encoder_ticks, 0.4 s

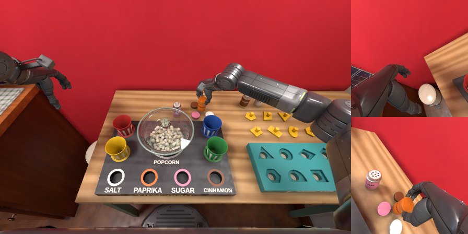R joints 72 37 -81 86 57 -54 31, 577 -133 965, 0 0 -100, 92 40 -1, 34, tips 15 21 124, 24 71 125, 6 70 125, -10 40 59, -21 39 54. L joints 32 58 -6 114 51 -96 30, 451 400 1108, 0 0 -100, -99 -17 0, 86, tips 15 3 125, 24 -98 125, 6 -97 125, -10 -40 66, -21 -39 59. Torso joints 386. Base. Head 0 52. Camera 68 1 1472, 62 0 -79, 0 -100 0
2865,2464,1122,3025,2700,1435,2406,34,15,21,124,24,71,125,6,70,125,-10,40,59,-21,39,54,2413,2705,1983,3341,2629,956,2394,86,15,3,125,24,-98,125,6,-97,125,-10,-40,66,-21,-39,59,386,0,0,2048,2048,2635

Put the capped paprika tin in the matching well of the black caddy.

2922,2476,1128,3052,2746,1387,2403,19,17,46,117,23,58,122,6,58,121,-10,41,57,-21,41,51,2412,2705,1983,3342,2629,956,2395,85,14,3,124,24,-97,125,6,-97,125,-10,-40,66,-21,-39,59,386,0,0,2048,2048,2635
